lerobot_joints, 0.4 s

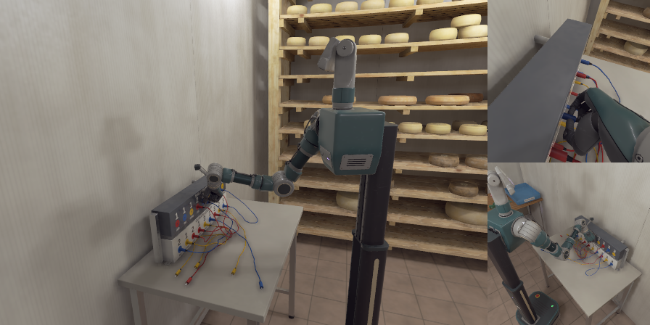R joints 26 12 -7 81 -17 -98 122, 599 -302 155, 47 4 -88, -37 -90 -24, 0, tips 15 38 105, 18 59 108, 6 45 63, -10 43 56, -22 42 51. Torso joints 866. Base. Camera 411 1027 733, -1 -96 -27, -100 1 -2
{"j1.pos": 26.1, "j2.pos": 12.1, "j3.pos": -7.5, "j4.pos": 81.2, "j5.pos": -17.0, "j6.pos": -97.7, "j7.pos": 122.2, "grip.pos": 0, "thumb_x.pos": 15.0, "thumb_y.pos": 37.8, "thumb_z.pos": 104.6, "index_x.pos": 18.1, "index_y.pos": 58.9, "index_z.pos": 108.4, "middle_x.pos": 6.3, "middle_y.pos": 44.6, "middle_z.pos": 63.3, "ring_x.pos": -9.8, "ring_y.pos": 43.2, "ring_z.pos": 56.2, "little_x.pos": -22.1, "little_y.pos": 41.6, "little_z.pos": 50.6, "t1.pos": 866.2, "forward.pos": 0.0, "left.pos": 0.0, "turn_left.pos": 0.0}

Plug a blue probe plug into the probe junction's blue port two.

{"j1.pos": 25.3, "j2.pos": 12.3, "j3.pos": -7.3, "j4.pos": 82.5, "j5.pos": -17.1, "j6.pos": -97.7, "j7.pos": 122.0, "grip.pos": 0, "thumb_x.pos": 16.1, "thumb_y.pos": 41.2, "thumb_z.pos": 102.8, "index_x.pos": 19.1, "index_y.pos": 54.3, "index_z.pos": 106.5, "middle_x.pos": 6.2, "middle_y.pos": 44.6, "middle_z.pos": 63.7, "ring_x.pos": -9.9, "ring_y.pos": 43.3, "ring_z.pos": 56.1, "little_x.pos": -21.7, "little_y.pos": 41.7, "little_z.pos": 51.2, "t1.pos": 866.2, "forward.pos": 0.2, "left.pos": -0.1, "turn_left.pos": 0.0}
